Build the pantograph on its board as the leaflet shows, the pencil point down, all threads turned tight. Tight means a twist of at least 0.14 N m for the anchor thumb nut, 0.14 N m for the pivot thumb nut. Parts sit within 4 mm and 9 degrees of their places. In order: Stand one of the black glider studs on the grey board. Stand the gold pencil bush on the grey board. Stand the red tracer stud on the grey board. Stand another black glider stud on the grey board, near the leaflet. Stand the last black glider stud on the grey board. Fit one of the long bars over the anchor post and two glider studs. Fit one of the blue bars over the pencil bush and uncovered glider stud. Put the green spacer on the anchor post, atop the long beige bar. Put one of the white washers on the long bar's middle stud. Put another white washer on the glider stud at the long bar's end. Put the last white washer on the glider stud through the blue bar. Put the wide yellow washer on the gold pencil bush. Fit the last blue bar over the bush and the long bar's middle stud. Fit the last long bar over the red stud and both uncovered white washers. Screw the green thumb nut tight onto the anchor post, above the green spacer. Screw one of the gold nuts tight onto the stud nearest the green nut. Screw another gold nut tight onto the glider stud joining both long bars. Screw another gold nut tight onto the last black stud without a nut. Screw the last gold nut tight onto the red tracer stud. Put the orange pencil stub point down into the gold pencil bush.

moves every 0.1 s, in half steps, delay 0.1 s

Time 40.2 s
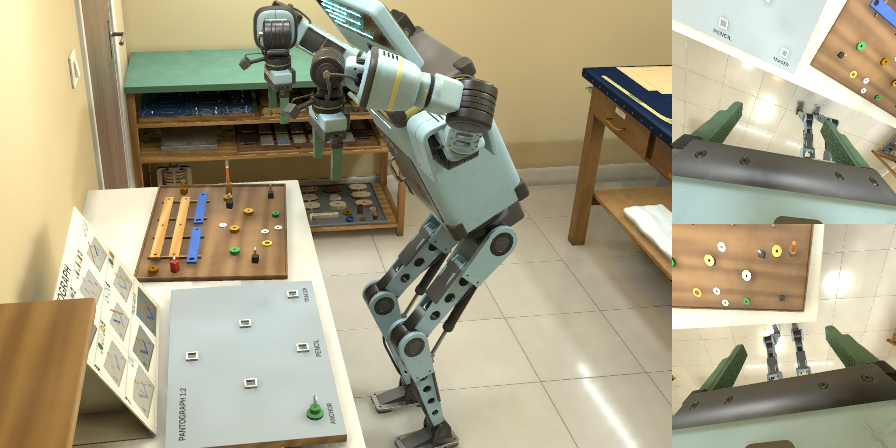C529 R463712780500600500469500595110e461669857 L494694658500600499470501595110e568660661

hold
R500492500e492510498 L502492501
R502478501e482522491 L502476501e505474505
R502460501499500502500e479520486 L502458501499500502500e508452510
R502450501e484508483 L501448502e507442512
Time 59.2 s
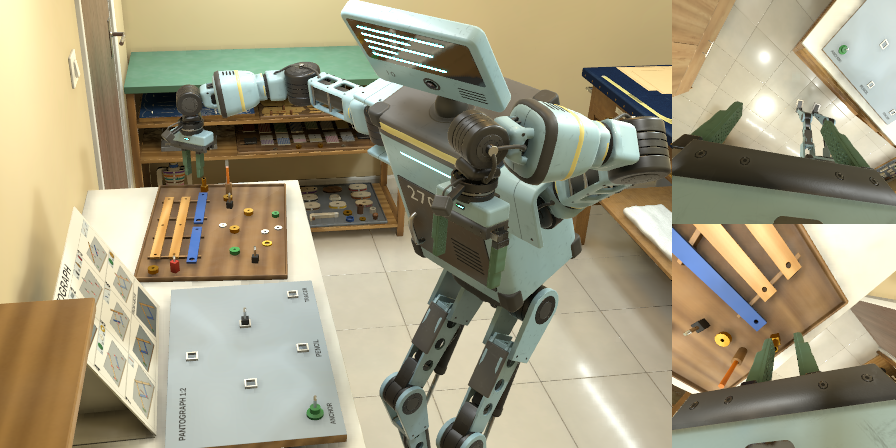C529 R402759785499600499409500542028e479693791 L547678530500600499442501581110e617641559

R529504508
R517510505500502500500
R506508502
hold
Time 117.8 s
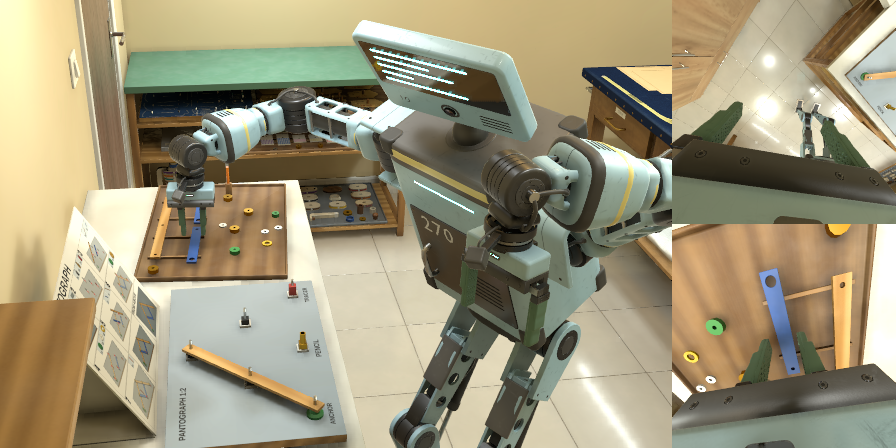C529 R412763706500600499400500494036e476696749 L553678494500600499441501580110e622641524

R500532500
R498530499
R500524500
R500518500
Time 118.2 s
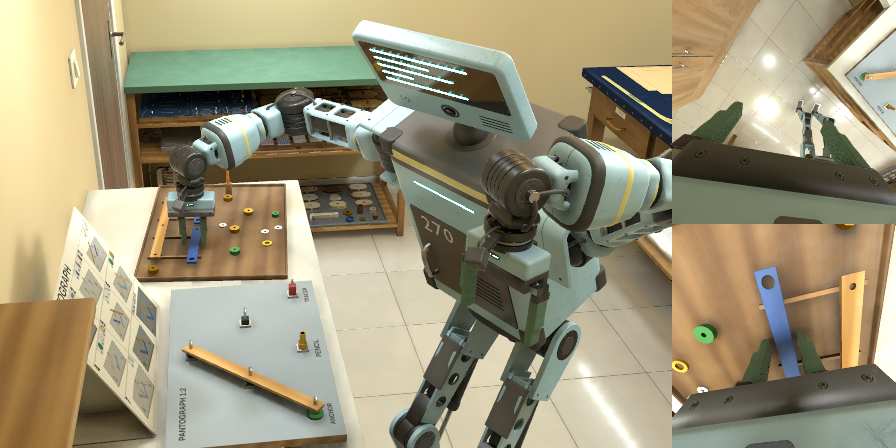C529 R412769706500600499400500494036e475697748 L553678494500600499441501580110e622641524

hold
hold
R500500500500502500479
hold
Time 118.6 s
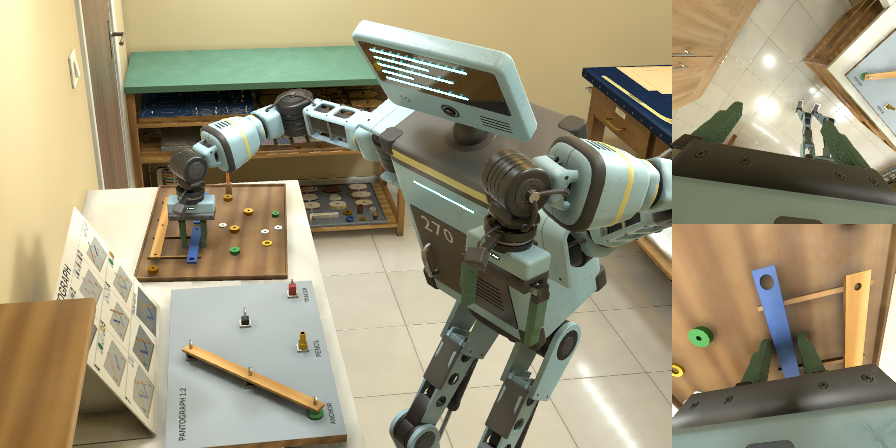C529 R412771706500600499400500495036e475698748 L553678494500600499441501580110e622641524

hold
hold
hold
R500500500500498500492
hold
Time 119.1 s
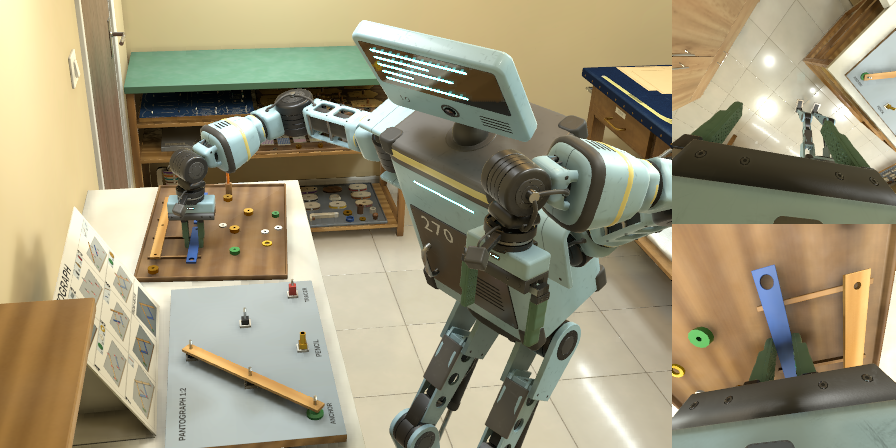C529 R412771706500600499400500495023e475698748 L553678494500600499441501580110e622641524

hold
R501476498
R504452493500498500500
R514430477500494500500
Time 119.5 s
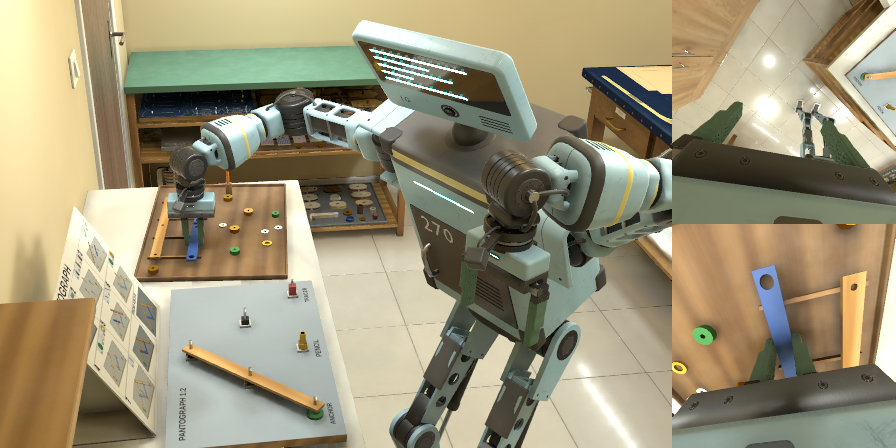C529 R412767706500600499400500494023e475697748 L553678494500600499441501580110e622641524

R524422455500490500500
R540432426500484500500
R552450404501478498500
R557470393501474498500e474504474
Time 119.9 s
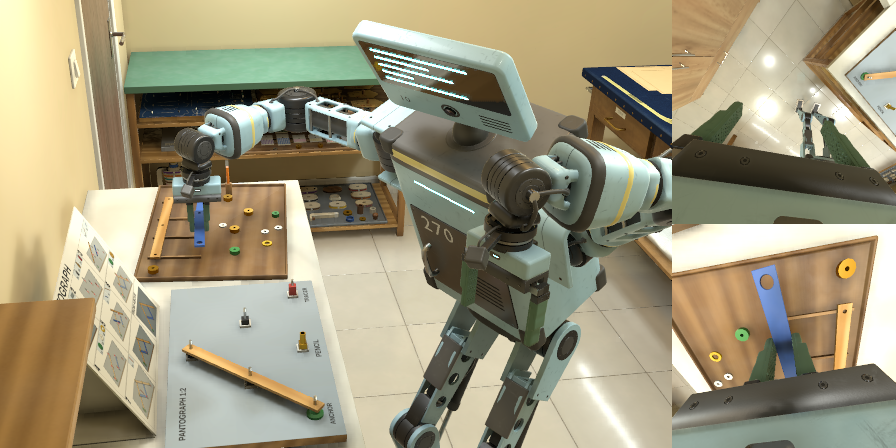C529 R419753694499600499401499485023e476695748 L553678494500600499441501580110e622641524

R561484388499470498500e466502464
R561494386498468499500e462508455
R563500388500466500500
R563500388500466500500
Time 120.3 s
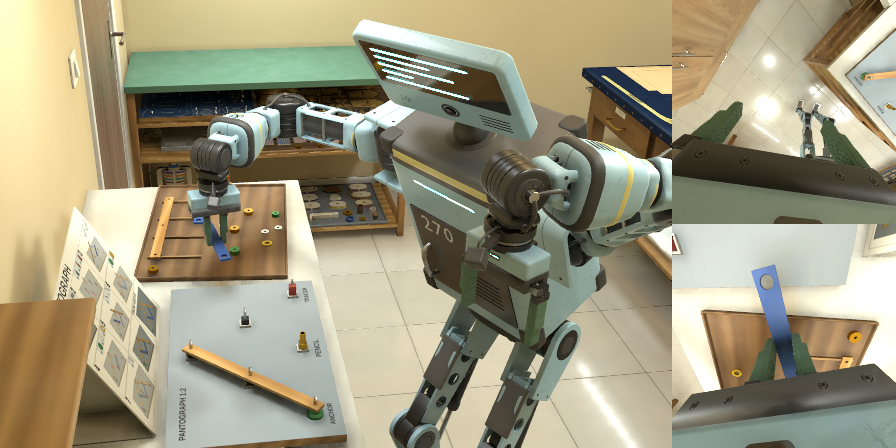C529 R432749670499600499407499463023e469697741 L553678494500600499441501580110e622641524

R561500386500466500500
R561500386498466499500
R561500388499464498500e458512408
R562500390501466498500e462510401
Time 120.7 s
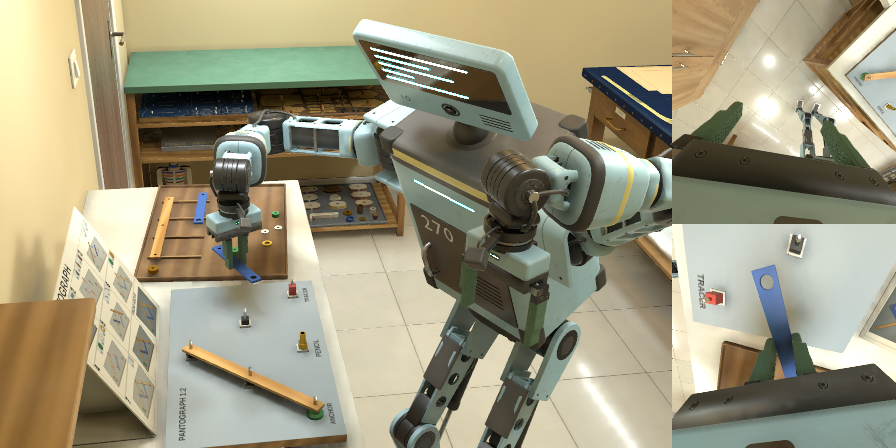C529 R446749645500600499420499440023e459701724 L553678494501600499441501580110e622641524

R561500388500470500500e468512394
R560500392500474500500e476510388
R556500397500476500500e485506393
R548506413498480499500e493508409
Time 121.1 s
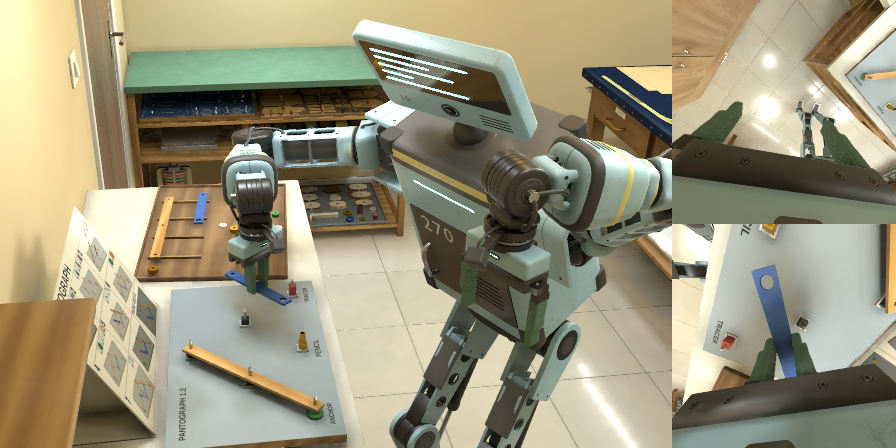C529 R459749621500600500436500423023e452703701 L553678494501600499441501580110e622641524

R537512431498484499500e500512430
R524522457498490499500e502512455
R512522478
R503516495500498500500
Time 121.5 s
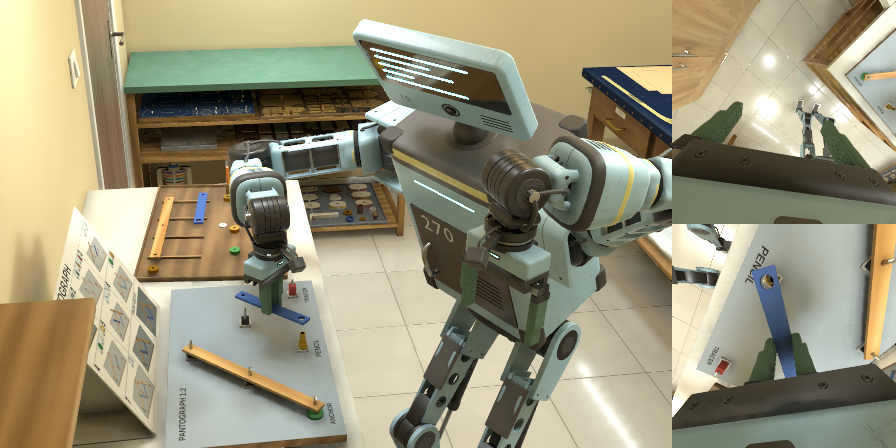C529 R466752608500600499444500417023e451705685 L553678494500600499441501580110e622641524

R500504500
hold
hold
R500508500
R500516500501500502500
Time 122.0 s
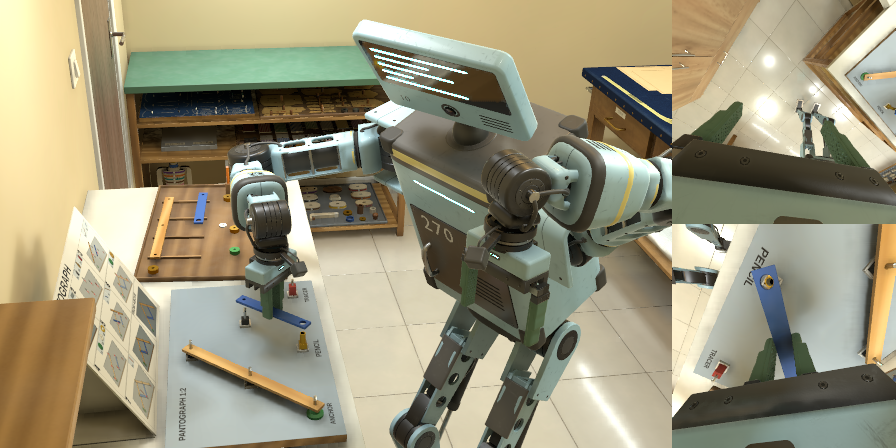C529 R467754608500600499444500417023e451706684 L553678494500600499441501580110e622641524

R500520500
R500516500501500502500
R500512500501500502500
R500510500
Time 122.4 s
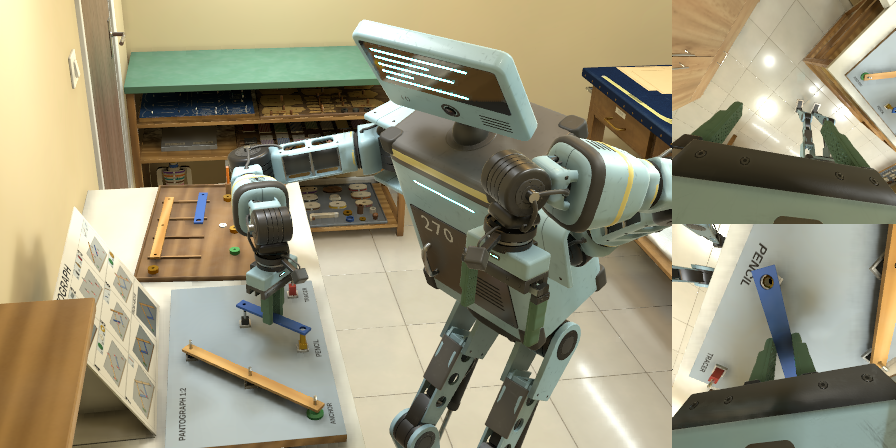C529 R467757608499600500444500417023e451708684 L553678494500600499441501580110e622641524

R500510500
R500508500
hold
R500502500
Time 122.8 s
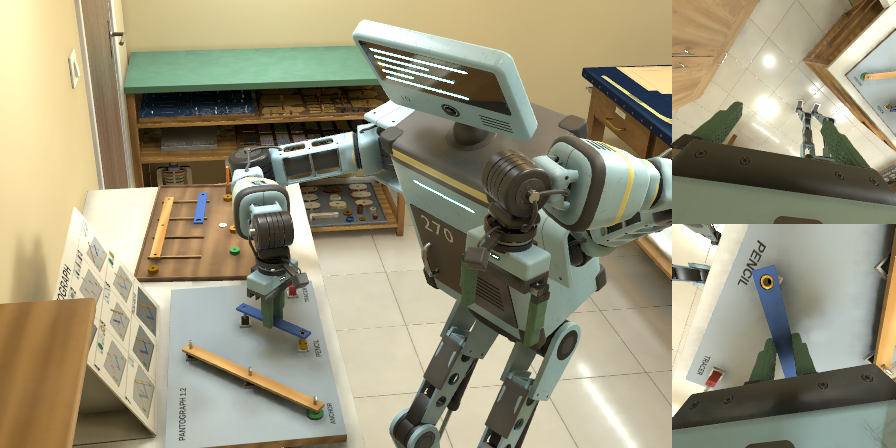C529 R467759608498600501444500417023e452709684 L553678494500600499441501580110e622641524

hold
hold
R500498500508500492500
R501498498515500483500
R499500498514498485500
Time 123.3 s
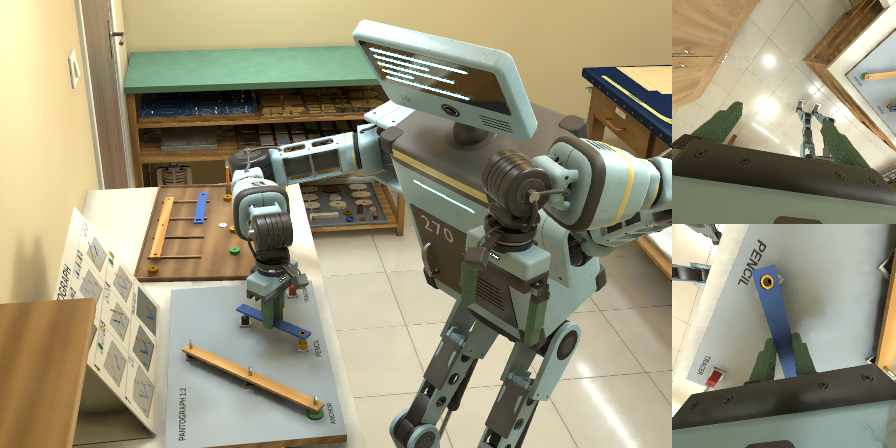C529 R467760608499600501444501417023e452709683 L553678494500600499441501580110e622641524

R498504499511498490500
R500506500
R500510500499502502500
R500514500487502511500
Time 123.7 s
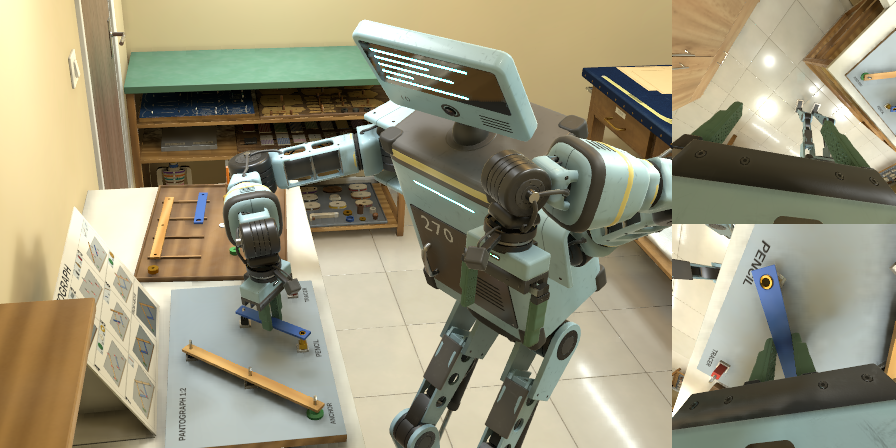C529 R466760608509599511446514417023e452709679 L553678494500600499441501580110e622641524

R499514502477502517500
R501508502482502512500
hold
hold
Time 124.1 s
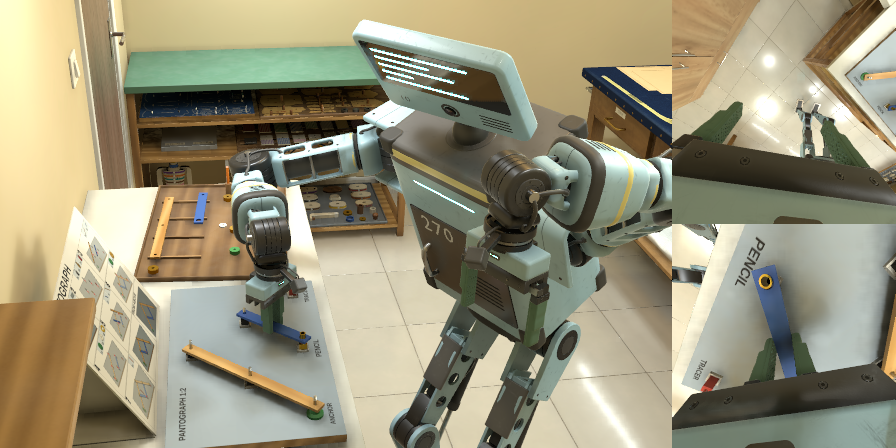C529 R467763608500600500444500417023e452711685 L553678494500600499441501580110e622641524

hold
hold
R498504499501500502500
R498506499503500505500
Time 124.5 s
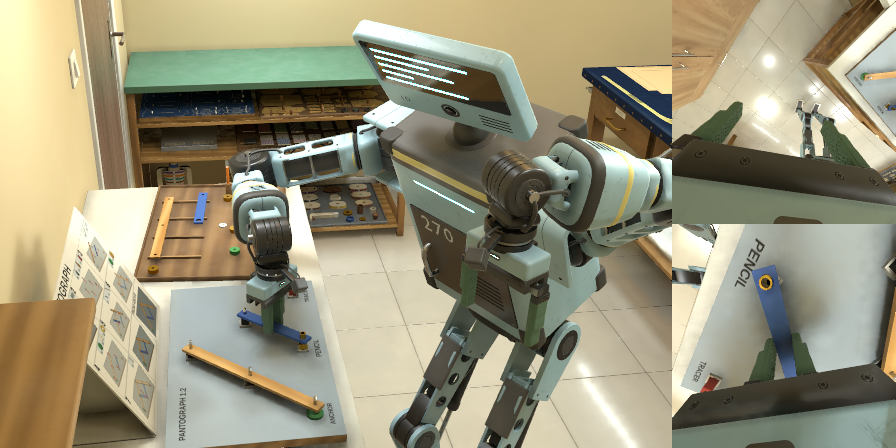C529 R467763608500600499444500417023e452711685 L553678494500600499441501580110e622641524

R500508500
R500508500
hold
hold
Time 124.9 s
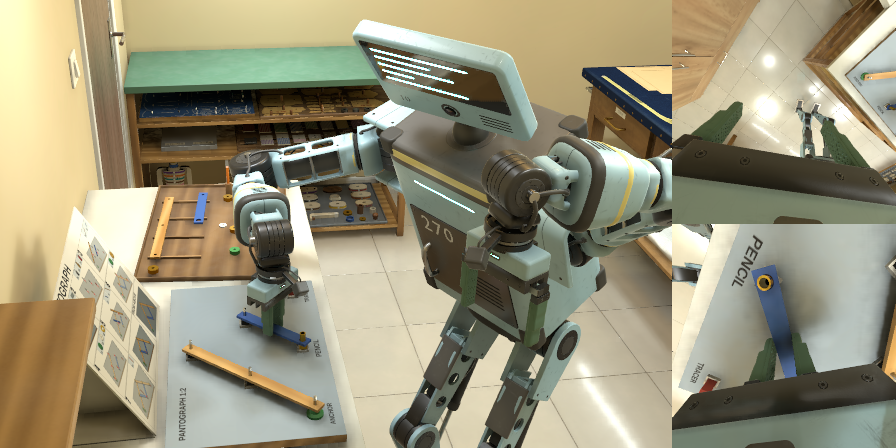C529 R467764608498600500444499417023e452711684 L553678494500600499441501580110e622641524

hold
R500502500501500502510
hold
hold
hold
